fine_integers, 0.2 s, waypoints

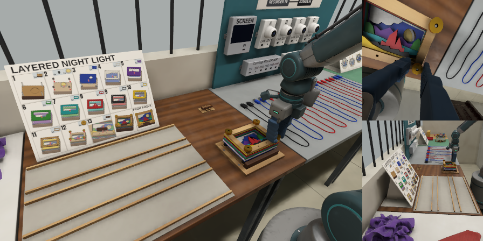R 370 -59 82, 4 -14 -99, 37 -92 14, 28. Base. Camera -65 399 503, 78 -21 -59, -22 -97 5
36957,-5889,8211,29446,5711,254,2804,0,0,0

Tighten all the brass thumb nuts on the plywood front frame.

36833,-5879,8117,29475,5638,228,3433,-16,-12,0
